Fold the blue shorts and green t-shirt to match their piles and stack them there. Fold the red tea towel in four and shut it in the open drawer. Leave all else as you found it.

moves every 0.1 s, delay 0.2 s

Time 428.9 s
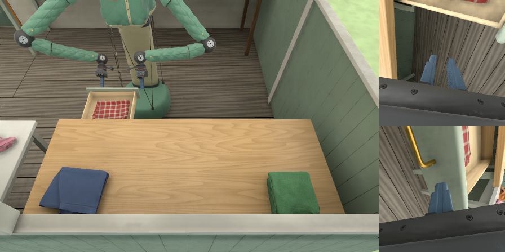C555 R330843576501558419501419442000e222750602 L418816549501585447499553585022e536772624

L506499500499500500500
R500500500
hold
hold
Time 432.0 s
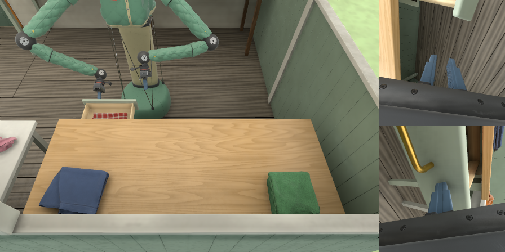C555 R330845539501545411501411455000e229746591 L421815548501583444499556583022e538770625

R502500466498499500500e510498488
R502500466498499500500e510498488
R503500467e510498488
R503500468499499500500e511499488
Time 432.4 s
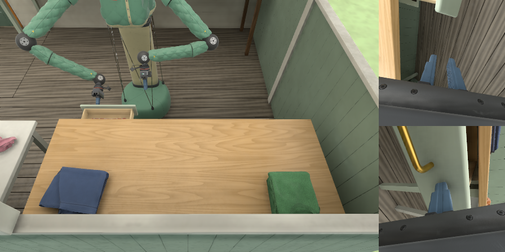C555 R330845526501542409501409458000e232745587 L421816548501583444499556583022e538770625

R503501467498499500500e512499488
R503501467498499500500e512499488
R503501468498499499500e512500488
R503500467e512500489
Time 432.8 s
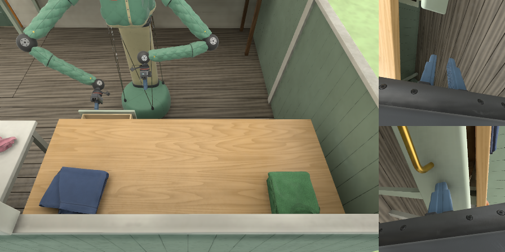C555 R330845513500539408501408461000e235744584 L421815548501583444499556583022e538770625

R503500466499499500500e513500489
R503500470499499500500e513500489
R503500478499499500500e510501491
R502500485499499500500e508501493
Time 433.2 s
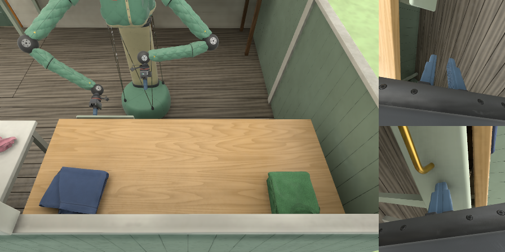C555 R330846501500537407501407463000e239744580 L421815548501583444499556583022e538770625

hold
hold
hold
R503500493
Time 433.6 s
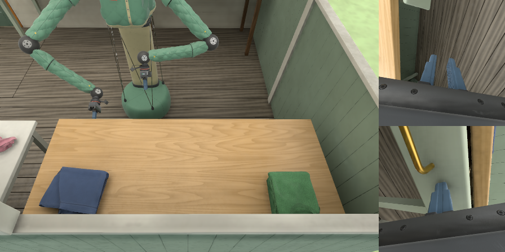C555 R330846497500535407500407465000e240744579 L421815548501583444499556583022e538770625

R503500489500499500500
R503500484499499500500
R503501482498499500500
R503501482498499500500
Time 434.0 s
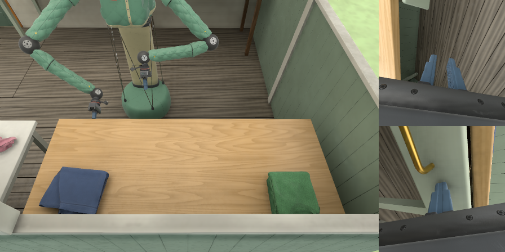C555 R330846494500535406500406465000e241744579 L421815548501583444499556583022e538770625

R503501483499499500500
R503501485499499500500e511501492
R503501486499499500500
R503501488499499500500
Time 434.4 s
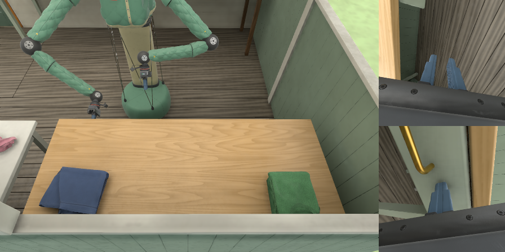C555 R331846488500532405500405468000e243745577 L421815548501583444499556583022e538770625

R503501489
R503501490500499500500
R503501490
R503501491500499500500
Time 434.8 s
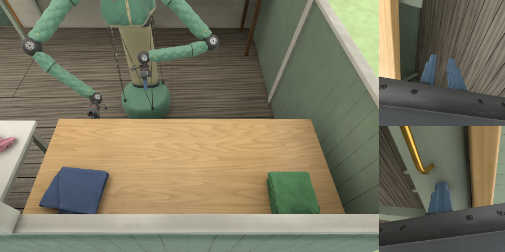C555 R331846484500530404500404470000e245746577 L421815548501583444499556583022e538770625

R503501491
hold
R503501490
hold
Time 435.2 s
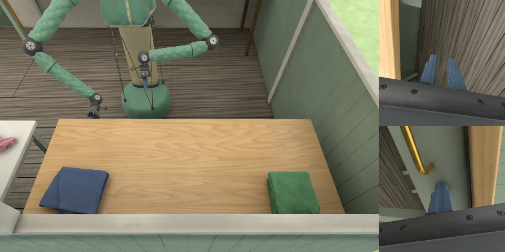C555 R331846484500529404500404471000e245746577 L421815549501583444499556583022e538770625

hold
R503501494
R503500499
R503500507e501498498
R503500516502499500510e498498500 L500498501500500500505
R501497525503499500508e493498504
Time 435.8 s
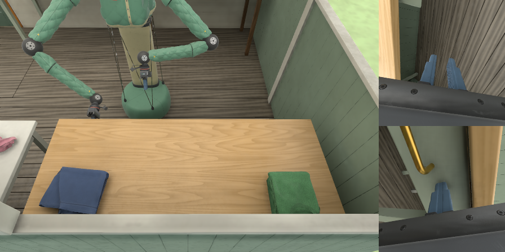C555 R331846484501529404500404471000e245746576 L422816548501583444499556583022e538770625

R499495530503499500524e490497507 L500498503499500500519
R499492533505500500500e488494507
R499490537508500500530e486491507 L499499502500500500513
R500486538509500500500e484487507
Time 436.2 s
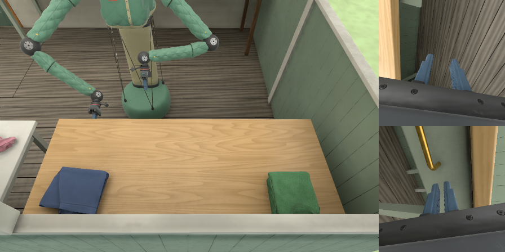C555 R331845494502533406501406467023e240744579 L422816548501583444499556583041e538770626

R500483537508500500516e484486507 L500499500500500500513
R500481537509500500500e484485507
R500481534510500500514e485484506 L500499501500500500512
R499478533511500500500e486481505
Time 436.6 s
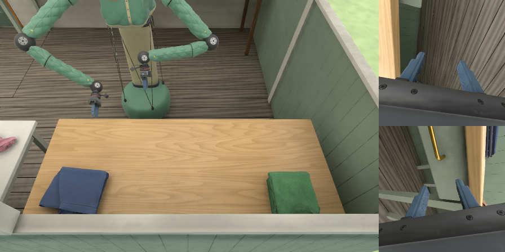C555 R331840510501545411501411455058e232738583 L421816548501583444499556583067e538770625

R500477531511500500515e487480504 L500499501500500500513
R500475530511500500500e488479503
R500474529511500500514e488478503 L500499501500500500512
R500471529512500500500
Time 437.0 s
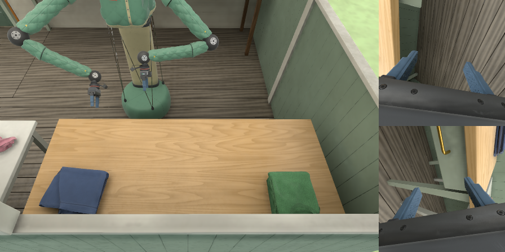C555 R331831524501559419501419441088e225729586 L421815548501583444499556583092e538770625

R500471526511500500508 L500499501499499500506
R500474521509500500500 L501499501
R500481514507500501500 L501499501500500500500
R500489508
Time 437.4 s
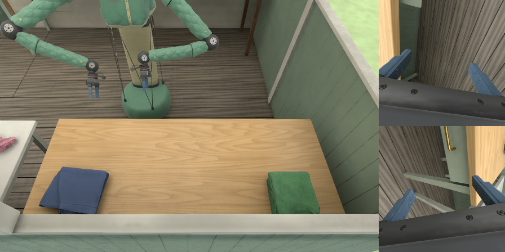C555 R331819535501571430501430429110e219720589 L421816548501583444498556583110e538771626

R501495503501500500500
hold
hold
hold
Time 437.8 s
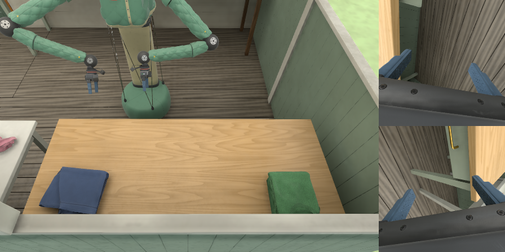C555 R330815538501574433502433426110e218718589 L422816548501583444498556583110e538770625

hold
hold
hold
hold
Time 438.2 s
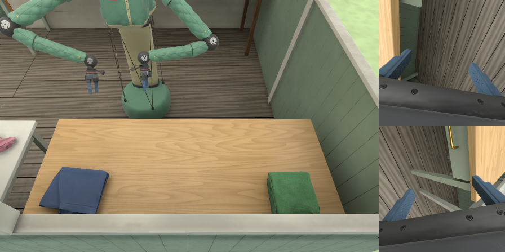C555 R330815538501574433502433426110e218718589 L421816548501583444498556583110e538770626

hold
hold
hold
hold
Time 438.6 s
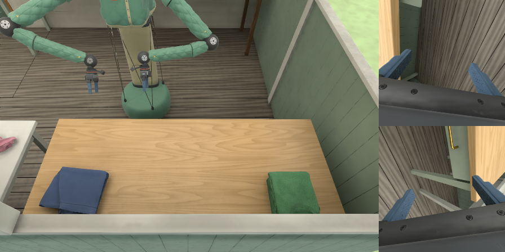C555 R330815538501574433502433426110e218718589 L422816548501583444498556583110e538770626

done
